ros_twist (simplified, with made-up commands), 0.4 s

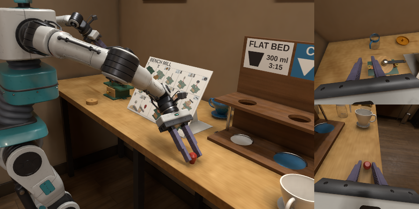R 392 -607 27, -3 -73 -68, -100 4 0, 40. L 555 260 254, 71 3 -71, 5 -100 0, 36. Base. Camera -198 -1109 492, 61 72 -34, 77 -64 3

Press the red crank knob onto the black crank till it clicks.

right_twist: {linear: {x: 0.001, y: 0.001, z: 0.017}, angular: {x: 0.00, y: 0.00, z: 0.00}}
right_gripper: {position: 0.000}
left_twist: {linear: {x: 0.000, y: 0.000, z: 0.000}, angular: {x: 0.00, y: 0.00, z: 0.00}}
left_gripper: {position: 0.036}
cmd_vel: {linear: {x: 0.000, y: 0.000}, angular: {z: 0.000}}
